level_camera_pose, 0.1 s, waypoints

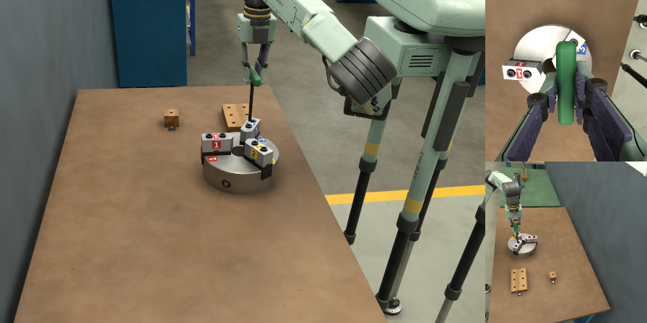R 50 468 1089, 0 100 0, 97 0 24, 17. Base. Camera 1544, 3 55 83, 100 -5 0
R512617522500600500597500524017 B500500500

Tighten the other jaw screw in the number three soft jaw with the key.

R512617521500600500571500570000
